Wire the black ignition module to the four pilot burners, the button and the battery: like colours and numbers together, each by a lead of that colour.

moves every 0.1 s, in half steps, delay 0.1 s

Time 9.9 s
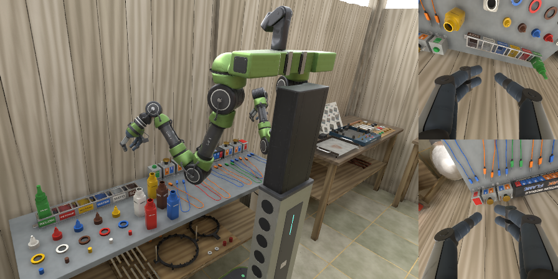C522 R586637693481590540412502452021t500480645i512519647m488519647e597649605 L409636546463590525437496422022t500520645i512481647m488481647e494649519

B500532500
B500541501
B500548501
B501555501
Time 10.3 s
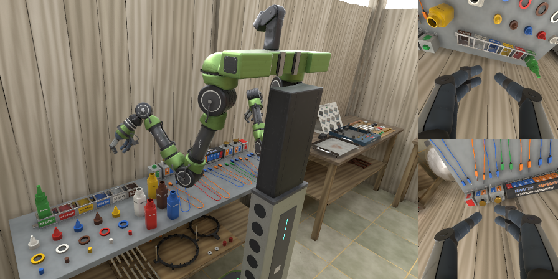C522 R573637682481590540412503452021t500480645i512519647m488519647e584649594 L396637535464590525438496422022t500520645i512481647m488481647e481649508

B501559500
B500563500
B500565501
B500566501
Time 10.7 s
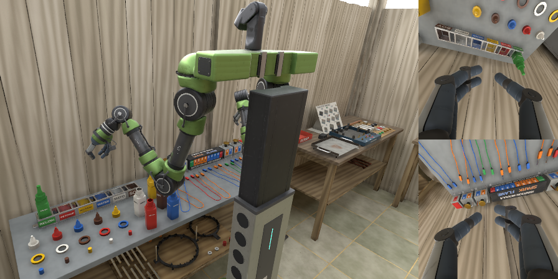C522 R552637666481590540413503452021t500480645i512519647m488519647e563649577 L376637518464590525438496422022t500520645i512481647m488481647e461649491

B501565501
B501562500
B500559501
B500554501
